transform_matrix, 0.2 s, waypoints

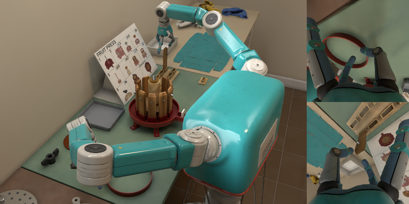R 617 -460 964, 3 -20 -98, 98 18 0, 32, tips 0 -23 123, 96 0 108, 0 23 123, -92 0 112. L 369 352 833, -29 -18 -94, 79 52 -34, 20, tips 0 17 123, 96 0 108, 0 -16 123, -93 0 111. Base. Camera -257 950 1760, 45 -67 -59, -83 -56 0
right matrix: -0.173 0.984 0.034 0.617 0.964 0.177 -0.199 -0.460 -0.202 -0.002 -0.979 0.964; gripper: 0.032; thumb: 0.000 -0.023 0.123; index: 0.096 0.000 0.108; middle: 0.000 0.023 0.123; ring: -0.092 0.000 0.112
left matrix: -0.548 0.786 -0.286 0.369 0.836 0.517 -0.182 0.352 0.005 -0.339 -0.941 0.833; gripper: 0.020; thumb: 0.000 0.017 0.123; index: 0.096 0.000 0.108; middle: 0.000 -0.016 0.123; ring: -0.093 0.000 0.111
base: 0.000 0.000 0.000

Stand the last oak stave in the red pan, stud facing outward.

right matrix: -0.175 0.984 0.035 0.617 0.964 0.178 -0.199 -0.460 -0.202 -0.001 -0.979 0.963; gripper: 0.030; thumb: 0.000 -0.020 0.123; index: 0.096 0.000 0.109; middle: 0.000 0.021 0.123; ring: -0.096 0.000 0.108
left matrix: -0.548 0.786 -0.286 0.369 0.836 0.517 -0.183 0.352 0.004 -0.340 -0.941 0.833; index: 0.097 0.000 0.108; middle: 0.000 -0.017 0.123; ring: -0.097 0.000 0.108
